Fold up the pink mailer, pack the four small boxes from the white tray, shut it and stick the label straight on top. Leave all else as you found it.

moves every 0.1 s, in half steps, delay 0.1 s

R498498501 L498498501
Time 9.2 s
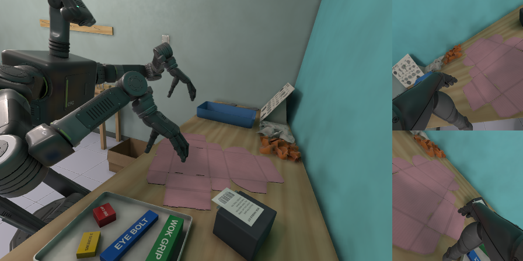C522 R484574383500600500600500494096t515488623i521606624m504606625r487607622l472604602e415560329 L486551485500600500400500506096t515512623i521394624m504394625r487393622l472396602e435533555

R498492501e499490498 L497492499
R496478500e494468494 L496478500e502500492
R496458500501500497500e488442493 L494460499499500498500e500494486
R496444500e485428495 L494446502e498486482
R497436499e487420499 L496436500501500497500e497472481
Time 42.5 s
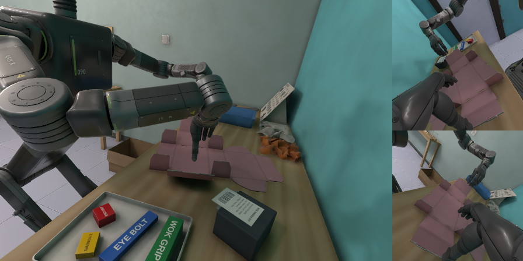C522 R506565382500599510500490599096t516489623i521605624m504603625r488602622l471600604e439530327 L507565475500599489501511599096t515512623i521394624m504394625r488393622l472396602e449528550

Rt499499500
R497498499499502498500t499505501i500495501m500498500r500499500l500502499 L501498497t500494502i500505501m500502500r500502500l500501501
R486498511497502488500t499514501i500488501m500492500r500492500l500496502 L535496487504500507500t500487502i500511501m500507500r500507500l500505503
R470496527494502475500t500516501i500485501m500488500r500488500l500493504 L579492475508502516500t500483501i500515501m500512500r500512500l500508504
R458496539493502467500t500513500i500487500m500488500r500488500 L611490465511502521500i500512500m500512500r500511500l500509505
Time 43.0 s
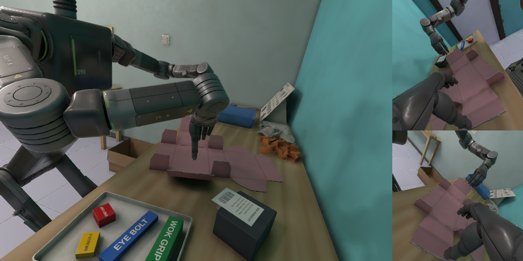C522 R505565384504600509501491600086t515498624i521597625m504601625r488601622l472601604e438531326 L511565474497600491500509600088t515503625i521403625m504399625r488398622l472399604e451528549

R457496537492502465500t500513500i500487500m500488500r500488500l500495503 L616490462512502523500t499490500i500511500m500512500r500511500l500509504
R460498535493502467500t500513500i500488500m500488500r500488500l500492503 L597504462511502521500t500489500i500511500m500512500r500512500l501508503
R463500531495502470500t500513500i500488500m500488500r500488500l500489503 L573522463508502521500t500486500i500512500m500512500r500512500l501511501
R465502527494502473500t500511500i500488500m500488500r500488500l500488501 L557538463507502519500t500489500i500512500m500512500r500512500l500512500
R467504523496500474500t500509500i500490500m500488500r500488500l500492499 L538548466506500517500t500490500i500511500m500512500r500512500l500511500
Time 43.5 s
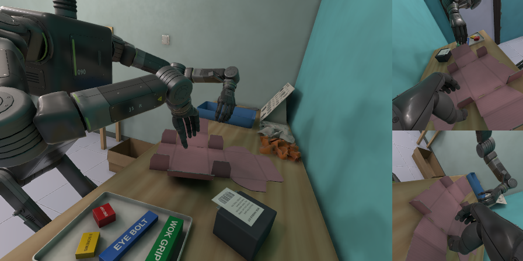C522 R497565392531595503501497600046t515517624i521577625m504581625r488581622l473585610e429534318 L533567466478598498501502600049t515484625i521422626m504418625r488418622l473416610e474528520

R470508519498500478500t500506500i500495500m500489500r500490500l500495498 L519554471502500515500t500493500i500505500m500512500r500512500l500511500
R472512516499500479500t500501500i500497500m500495500r500495500l500493499 L505562475501500513500t500498500i500504500m500505500r500505500l500505500
R469514518498500478500i500499500m500499500r500497500 L500554478500500512500i500501500r500504500l500504500
R464520518498500471500t501506499i500495499m500499500l500494500 L498532485t500494498i500505499m500502499l500502500
R457530518497502466500t500502500i500499500m500498500 L497512495501500502500t500498500i500501500m500502500
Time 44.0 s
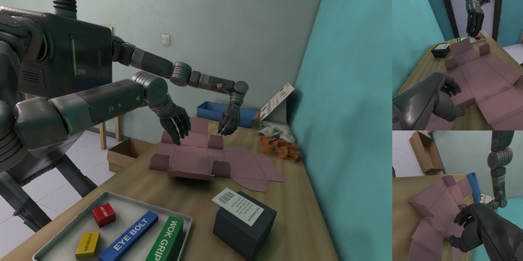C522 R491567396549587500501500600031t515523624i521568625m504571625r488570622l473574609e422537315 L537580460466594500501501600032t515477625i521431626m504429626r488430622l473427609e482525496

R451536520500500462500t500505499i500497499l500498500 Lt500495499i500503499m500502499
R450540518499500461500t500498501i500502501 Lt500502500i500498500m500500501
R452542514499500461500 Lt500501500m500500501
R453544516499500461500 Lm500500501
R453544516499500461500
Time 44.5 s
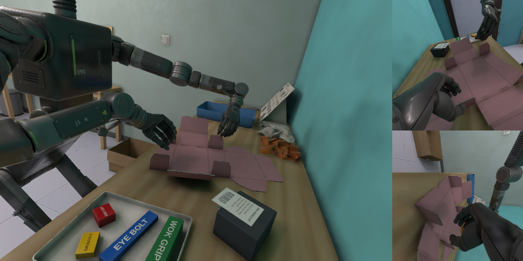C522 R481576400573568499502500600028t515525625i521568626m504568625r488569622l473571609e407546312 L537580459466594500502500600028t515474624i521432625m504431626r488431622l473429609e483524492

R456538514499500465500 Lm500500499
R474522507500500478500
R489508502
hold
L500498500
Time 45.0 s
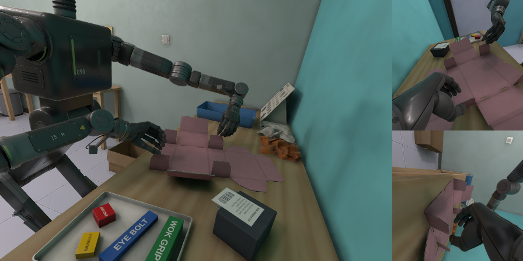C522 R475582402585553499502499600028t515525625i521568626m504568625r488569622l473571609e392556314 L537580459466594500501500600028t515475624i521431625m504431625r488431622l473429609e483524492

R498498501
R498498501499500498500
hold
hold
hold
hold
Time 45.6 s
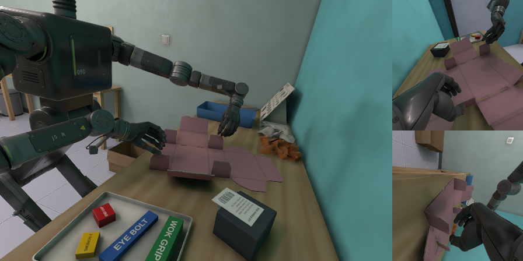C522 R475582402585553499502500600028t515525625i521568626m504568625r488569622l473571609e392556315 L537580459466594500501500600028t515475624i521431625m504431625r488431622l473429609e483524492

hold
R497498502 L497498502
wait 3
R497498499
R495498496 L498498497 B500502500
R495498492 L495498492 B501504500
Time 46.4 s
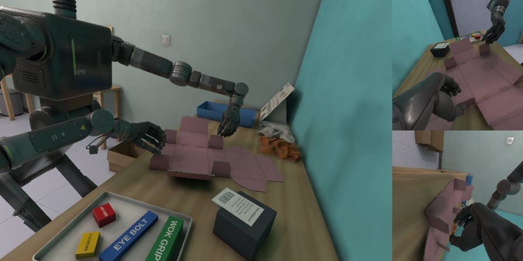C522 R475582402585553499502500600028t515525625i521568626m504568625r488569622l473571609e392556315 L537580460466594500501500600028t515475624i521431625m504431625r488431622l473429609e482525492

R492498488 L492498488 B501506500
R492498484 L491498487 B502509500
R490498480 L490498480 B502511500
R488498477 L487498475 B503513500
R486500474 L486498474 B503514500
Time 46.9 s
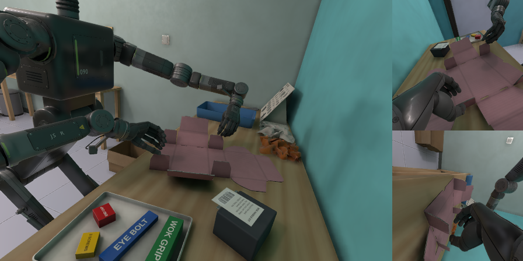C522 R475582402585553499502500600028t515525625i521568626m504568625r488569622l473571609e391553315 L537580459466594501501500600028t515475624i521431625m504431625r488431622l473429609e483527498

R486498471 L484496472 B503515499
R485498469 L485498469e498508511 B503516499
R485496469 L485498469e498506508 B503516500
R485498469 L485498469e498506504 B503516500
R486498471 L484496472 B503515500
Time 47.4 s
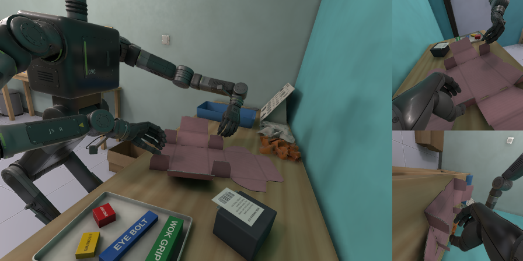C522 R475582402585553499502500600028t515525625i521568626m504568625r488569622l473571609e389547317 L537580459466594501502500600028t515475624i521431625m504431625r488431622l473429609e485530508

R486500471 L484496472 B502514500
R487500475 L488498477 B502512500
R489498479 L489498479 B502510500
R490498485 L491498482 B502509500
R494498487 L494498487 B501507500
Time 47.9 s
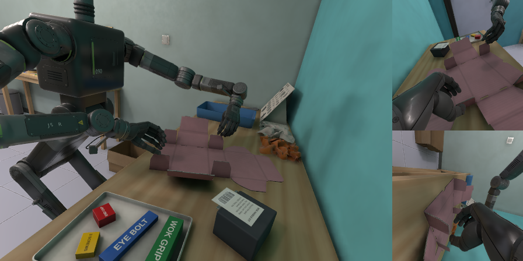C522 R475582402585553499502500600028t515525625i521568626m504568625r488569622l473571609e386540320 L537580460466594500502500600028t515475624i521431625m504431625r488431622l473429609e487531514

R496498493 L496498493
hold
hold
hold
hold
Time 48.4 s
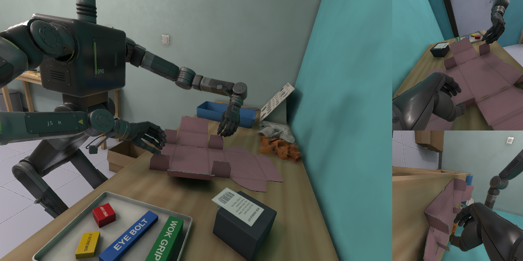C522 R475582402585553499502500600028t515525625i521568626m504568625r488569622l473571609e386539321 L537580459466594500502500600028t515475624i521431625m504431625r488431622l473429609e488532516

hold
R498516501 L499520503
R500536500 L498542501
R499550498 L498560501
R500548500500498500500 L498556501
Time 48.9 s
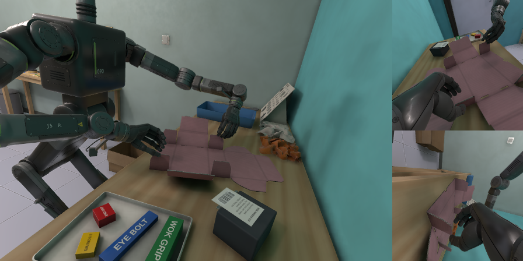C522 R475585402585553498502500600028t515525625i521568626m504568625r488569622l473571609e385540322 L537584459466594500502500600028t515475624i521431625m504431625r488431622l473429609e487533514

R498532501 L499536503
L498514501
R498500501
hold
hold
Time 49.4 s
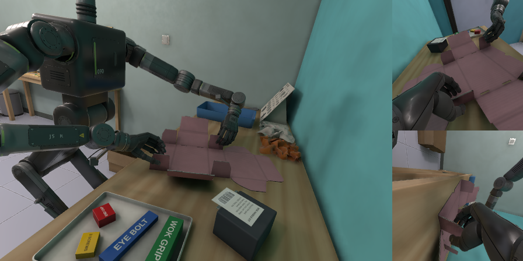C522 R475592402585553499501500600028t515525625i521568626m504568625r488569622l473571609e385543323 L537592459466594500502500600028t515475624i521431625m504431625r488431622l473429609e487536511

Rt500506500i500493500m500495500r500495500l500495500 Lt500496500i500504500m500504500r500506500l500505500
hold
Rt500506499i500493499m500495500r500495500l500495500 Li500504500m500505500r500506500l500505500
Rt500506499i500493499m500495500r500495500l500495500 Lt500497500i500504500m500505500r500506500l500505500
Rt500505500i500494500m500495500r500495500l500495500 Lt500497500i500504500m500505500r500506500l500505500
Rm500495500r500495500l500495500 Lt500497500i500504500m500505500r500506500l500505500
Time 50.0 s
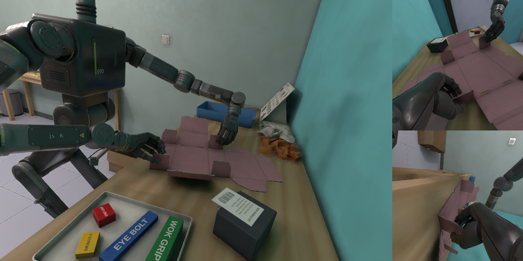C522 R475592402585553499501500600014t515532624i521560625m504562625r488563622l472565609e385543323 L537592459466594500502500600019t515471624i521436625m504437625r488439622l472435609e487536511

Rt500503500i500495500m500495500r500494500l500495500 Lt500497500i500504500m500505500r500506500l500505500
Rt500505500i500494500m500495500r500495500l500495500 Lt500497500i500504500m500505500r500506500l500505500
Rm500495500r500494500l500495500 Lt500496500i500504500m500505500l500505500
Rt500501500i500498499m500495500r500495500l500495500 Lt500496500i500504500m500505500l500505500
R498498501t500507498i499494498m500499499r500493500l500493500 Lt500496500i500504500m500505500
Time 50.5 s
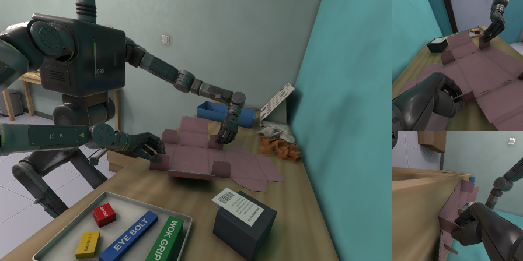C522 R475592402585553499501500600001t515537625i522553626m504554625r488554622l472557609e385543323 L537592459466594500502500600007t515466624i521443625m504445625r488448622l472443609e487536511

Rt502519492i498489495m500497497 Lt500501500i500505500
Rt504531485i498485493m500495496 Li500505500m500501500
Rt504533484i499483492r501495497 Lt501488496i500505498m500503498r500503499l500503500
Ri500482492m500495498r501494497l500499500 Lt502474490i499509495m500505497r500504498
Lt504468485i499513492m501508495r501505498
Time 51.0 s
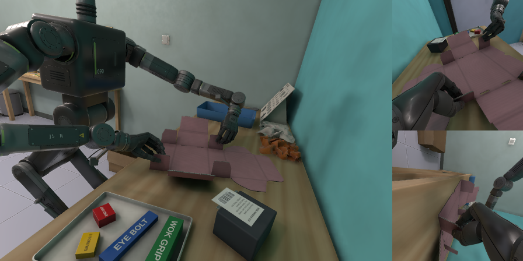C522 R475592402585553499501500600000t514538624i518551625m504551623r487549622l472550609e385543323 L537592459466594500502500600001t515465624i521449625m504449625r488449622l472447609e487536511

Ri500480491r501496498 Lt503471487m501509495r501506497
Rr501496498 Li498515493m501510495l501501500
hold
hold
Lt502471486
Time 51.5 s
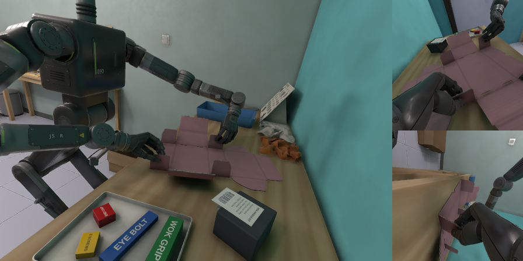C522 R475592402585553499501500600000t516539624i522551626m504550623r487548622l472549609e385543323 L537592459466594500502500600000t516462624i526450624m504449625r487449622l473450609e487536511

R499498503499500503500 L499498503501500497500
R506494506500500514500 L496496505501498490500
R512490507499500529500 L492494510501498483500
R518488505500500538500 L487494509498498475500
R518490505500500540500 L484494505498500471500
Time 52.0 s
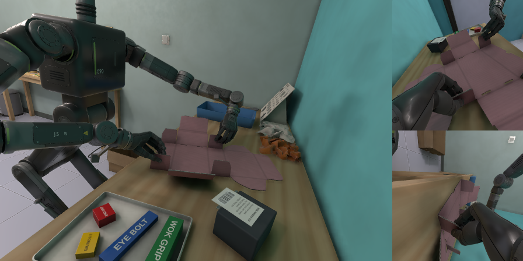C522 R476591402580560499501500600000t516539624i522551626m504550623r487548622l472549609e390540322 L536592460471596501501499600000t516462624i526450624m504449625r487449622l473450609e485537517

R519490504500500540500 L481492500499500465500i494515492
R521488503499500543500 L478492500501500464500
R525488503500500545500 L477492498499500465500e470504569
R528488503500500545500t502532484r501498499 L478490500499500465500i499515493m501510494r502506497e472502560
R530490502502502544500 L476490499499500465500e472502556
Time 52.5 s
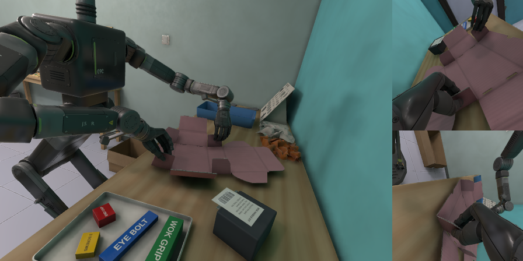C522 R480589403557582499501501600000t516538624i522551626m504549623r488547621l472549609e407531321 L533591460497600501501499600000t515461623i520449624m504449626r487449622l473450609e479541533

R530492502502502544500 L474490500498500463500t504472487i501514493r501506497
R530494502502500544500 L471492499498500463500
R530498502500500545500 L471494499500500462500
R533500503500500545500m501497499r500498499 L471496499500500462500
R532504501500502545500 L471496499500502462500
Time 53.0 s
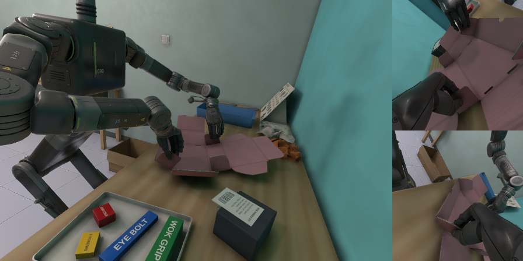C522 R486588403525597500500500600000t516538624i522551626m504550623r488548621l472549609e422529326 L529589460526596501500499600000t515461623i519448624m505449626r487449622l473450609e472542545

R530508502502502544500 L470498498497502462500
R529510501502502544500 L470500498499500461500
R527514502501500542500 L470502498499500461500
R527518502500500538500 L473504498500500462500
R523520502499500524500 L473508498500500462500
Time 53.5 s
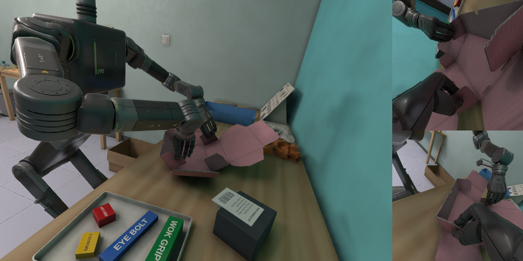C522 R492588403490600500501500600000t516538624i522551626m505550623r488549621l472549609e437530336 L523589460554584500501500600000t515460623i520448624m505449626r487449622l473450609e464545553

R520522502 L474512500500500462500
R516524499 L473516498499500461500
R516526499 L474518500500500462500
R513528499 L477522501500500467500
R511530498 L479524501502500473500
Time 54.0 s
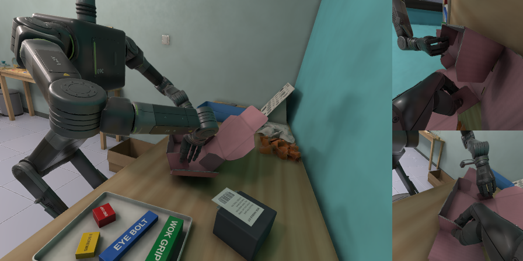C522 R497590403480598500500500600000t516539624i522551626m505551624r487549622l472549609e444532343 L518589460577564499501500600000t515460623i520448624m505449626r487449622l473450609e453554556

R508528497498500501500t501531485m500494497r501496498 L482524502501498483500
R505528497 L485526502
L489526502
R500522496 L491528501
L493530500502498499500
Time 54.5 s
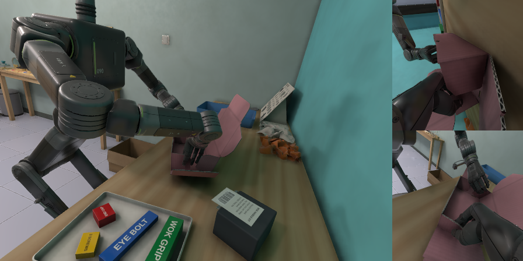C522 R500593404479598500501500600000t516539624i523551626m505551624r488549621l472549609e446533346 L514591460585552499501500600000t514460623i519448624m505449625r487449621l473450609e444560556

L494532499501498497500t506473488i500516493m500511494
L499532498501498497500
L504530500502498499500
Lt506472486i500515493m503508496r501503499
Ri496480490m500493496r500498499
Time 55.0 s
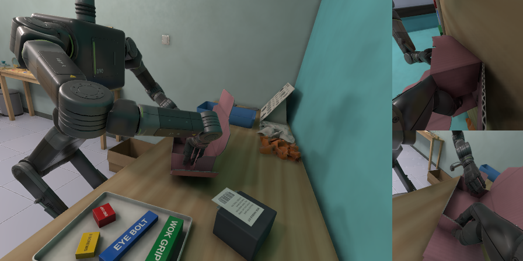C522 R500593404479598500501500600000t516539624i523551626m505551624r488549621l472549609e446533346 L512593459588548499501501600000t513460623i520447625m501450625r487450621l473450609e440563554

hold
hold
R499508503499494498500t500523490i497484493m500494497 Lt506474487i501517492m502509495r501504498
R503500508499488498500t500508497i499495498m500498499r500499500
R503498508t500499500i501500500m500501500r500501500
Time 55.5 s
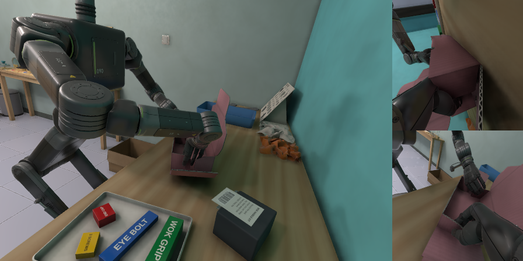C522 R499593404479598500500500600000t516539624i522552626m504551624r487549621l472549609e446533346 L512594459588548499501500600000t512459622i517446625m503449625r488449622l473450609e440564554

Rt500499500i501501500m500501500r500501500l500502500
R503502501500498500500t500499500i500502500m500502500r500502500l500503500
Rt500499500i500503500m500503500r500503500l500504500
Rt500495500i500508500m500506500r500507500l500507500
R500494500501500497500t499489499i499512499m500511500r500515500l499514500e497490492
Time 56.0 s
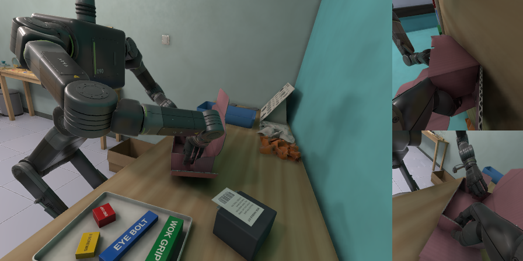C522 R500593405479598499495500600002t516536624i523554626m504554625r487551622l472552609e447533348 L512594459588548499501500600000t512459622i517446625m504448625r488450621l473450609e440564554

R498460497500500486500t499485500i499513499m500512500r500520501l499516500
R496422493501500471500t499483500i499517499m500513500r500520500l500518501
R498410482504500462500t500485500i499516500m500514500r501512500l500513501 Lt508474488i503518492m500510494
R501424468506500461500t500492500m500513500r500509499l500513500
R510452449510500463500l501508499
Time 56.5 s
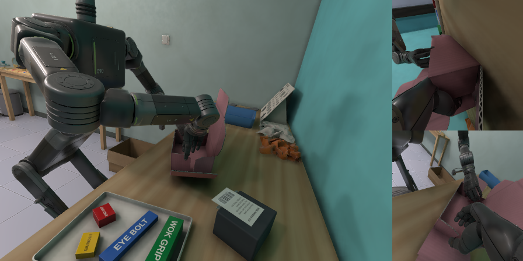C522 R500581403495600500494500600042t515517624i522576625m504572625r487576622l472575610e443528340 L512594459588548499501500600000t512459622i517446625m504448625r488449621l473450609e440563554

R516472435512498464500t500499500i500501500 Li501517493m502509496
R521488425512498464500e440502458
R524492423512498464500e443502463 Li498515493
R525494420512498464500 Li493511494
R527494419512496464500
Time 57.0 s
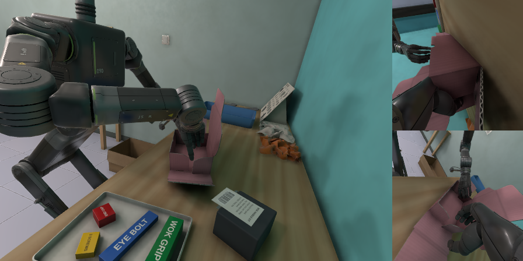C522 R504574389526596508492493599052t515513624i521580625m504580625r487580621l473583609e429526328 L512593459588548499501501600000t515461623i527448625m504450625r488450621l473450609e440563554

R532498409515496467500 Li495513494m500509495
R536502401515494471500 Li497515493
R541510393517492478500
R540516399516490485500
R535546421516490492500
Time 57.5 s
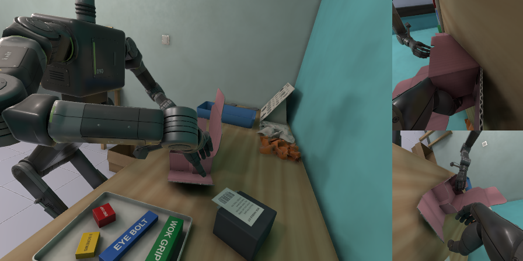C522 R512573367548585521486484598052t515513624i521580625m504580625r487580621l473583609e421531326 L512594458587549499501500600000t513459623i523446625m502449625r488449621l473450609e441563554

R525568451516490495500e550528541
R513560480
hold
Rt504496501
R502514503499500503500t506494501
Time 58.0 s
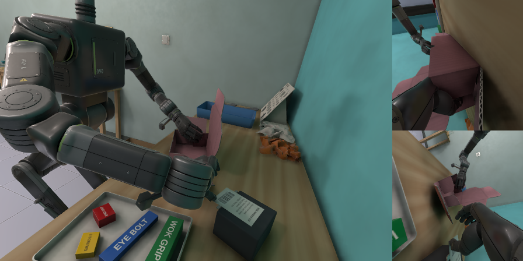C522 R517582355551579533479474594047t510518623i521580625m504580625r487580621l473583609e429535332 L512594459587549499501501600000t514459623i523446625m502449625r488449621l473450609e441563554

Rt507493501
R501506502t508493501 L506516506502500499500t508473487i496516492m502509495
R498492501t509492502 L506516506502500492500
R488484496t510492502 L508516505502498489500
R468488487501504502500t509493501 L506516506502498492500
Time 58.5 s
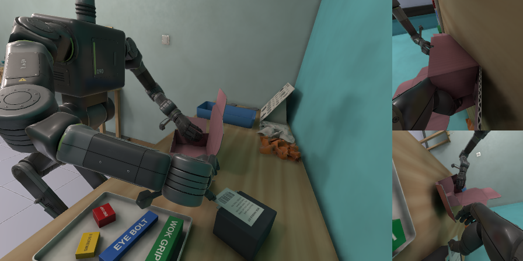C522 R517581356551579533478475594051t514514624i521580625m504580625r487580621l473583609e428535332 L512594459588547498502500600000t513459623i517447624m502449626r488449622l473450609e440564554

R459506481500506500500t502498500 Lt506473486
R463530479498506501500t497503499
R477546486496504500500t495504499
R488552496496504500500
R495542503496502500500t498501500
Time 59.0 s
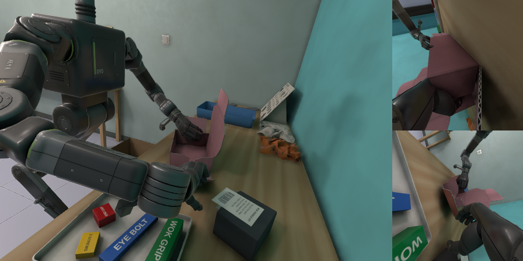C522 R510586351552580530482476595053t516513624i521580625m504580625r487580621l473583609e420536327 L513594459588547499501500600000t513459623i517447624m502448626r488449622l473450609e440564554

hold
hold
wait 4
R504500502
hold
hold
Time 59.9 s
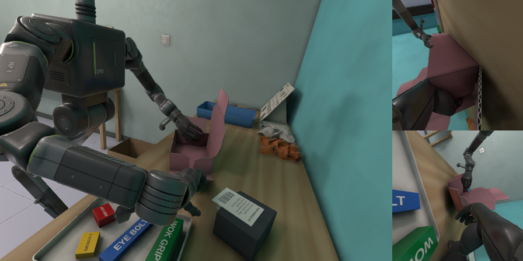C522 R509590352552581529483477596052t515513624i521580625m504580625r487580621l473583609e419538328 L512594459588547499501500600000t513459622i517446624m502448626r488449622l473450609e440564554

hold
R503490527e497494495 L504516507499498491500
R505484552503498501500e495494496 L504518507500498488500
R508474568e498494497
R510468565503498501500e502496499
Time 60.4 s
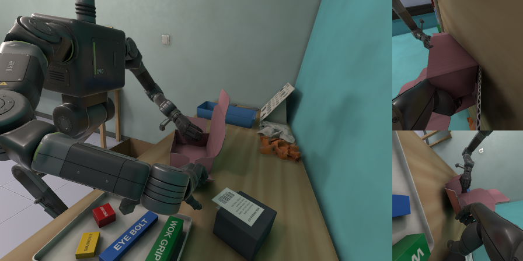C522 R510589357552580530482476595052t515513624i521580625m504580625r487580621l473583609e419538328 L513593459589545499501500600000t513459622i517447624m502448626r488449622l473450609e439564554

R514462562503498501500m500501501e506494501
R515462561e511494502
R518464562500500500500e511492502
R518466565497502499500
R514472567494504499500
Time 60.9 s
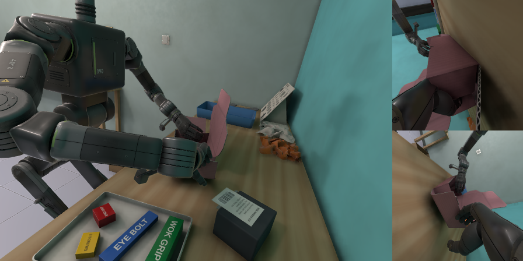C522 R513580372551580531482475595051t515513624i521580625m504579625r487580621l473583609e421536328 L513594459589546499501500600000t513459622i517446625m502448626r488449622l473450609e439564554

R510476572493506500500m501502501
R507482574490506499500
R504486573488508500500
R502490574486508500500e518482503
R500496574486510500500e521480503
